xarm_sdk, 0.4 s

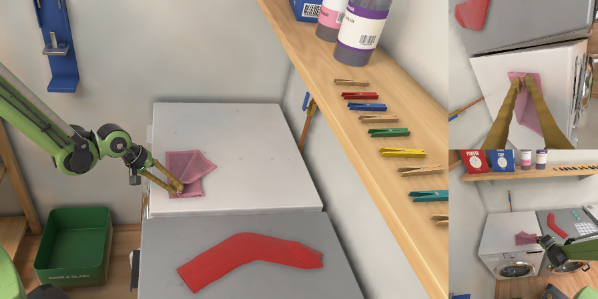R 587 -258 888, 48 -43 -76, -58 50 -65, 7. Camera 29 -779 1690, 64 42 -64, 61 -79 10
arm.set_servo_cartesian([587.5, -258.0, 887.8, -139.8, -0.5, -131.3])
arm.set_gripper_position(61)

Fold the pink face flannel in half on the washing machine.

arm.set_servo_cartesian([583.6, -255.0, 889.9, -139.9, -0.4, -131.4])
arm.set_gripper_position(131)
